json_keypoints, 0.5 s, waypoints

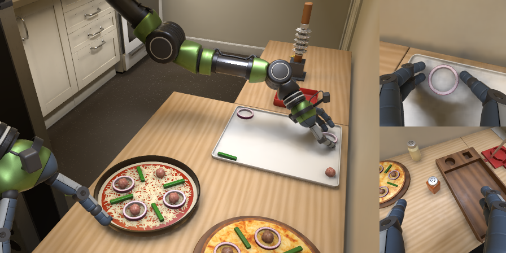R 472 -453 1027, 58 -35 -74, -42 -90 10, 126, tips 0 -75 146, 12 74 147, -12 74 147. L 868 246 824, 72 21 -66, 17 -98 -13, 60, tips 0 39 145, 12 -38 146, -12 -38 147. Base. Camera 741 -688 1439, -26 78 -57, 95 32 0
{"right": {"points": [402.8, -411.2, 1115.5, 502.5, -386.7, 1019.6, 441.7, -518.8, 1034.0], "thumb": [0.0, -74.9, 145.6], "index": [11.5, 73.7, 146.7], "middle": [-11.5, 73.6, 146.7]}, "left": {"points": [781.2, 220.3, 902.9, 874.9, 206.6, 819.0, 861.3, 284.7, 829.3], "thumb": [0.0, 38.9, 145.5], "index": [11.5, -38.1, 146.2], "middle": [-11.5, -38.2, 147.1]}, "base": [0.0, 0.0, 0.000]}

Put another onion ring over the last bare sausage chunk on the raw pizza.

{"right": {"points": [402.6, -411.3, 1115.5, 502.3, -386.8, 1019.6, 441.5, -518.8, 1034.0]}, "left": {"points": [780.0, 220.0, 899.7, 872.1, 215.5, 817.1, 861.8, 275.1, 824.8], "thumb": [0.0, 26.5, 145.3], "index": [11.5, -26.1, 146.2], "middle": [-11.5, -26.2, 146.1]}}
